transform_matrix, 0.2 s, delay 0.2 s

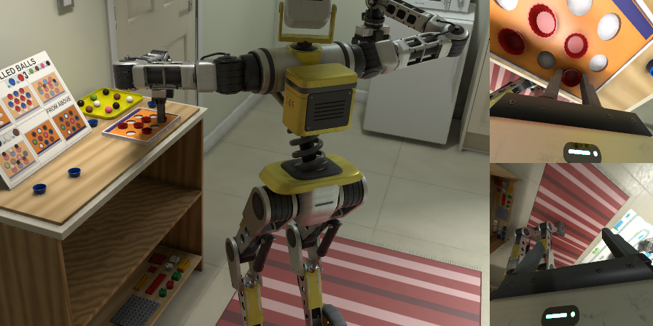R 279 -395 244, 0 0 -100, 0 -100 0, 110. L 472 305 40, 0 0 -100, 93 -38 0, 35. Base. Camera -1310 759 851, 80 -35 -48, -38 -92 4
right matrix: 1.000 0.000 0.000 0.279 0.000 -1.000 0.000 -0.395 0.000 0.000 -1.000 0.244; gripper: 0.110
left matrix: 0.377 0.926 0.001 0.472 0.926 -0.377 -0.001 0.305 -0.001 0.002 -1.000 0.040; gripper: 0.035
base: 0.000 0.000 0.000

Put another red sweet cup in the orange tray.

left matrix: 0.384 0.923 0.002 0.472 0.923 -0.384 -0.002 0.305 -0.001 0.002 -1.000 0.040; gripper: 0.050
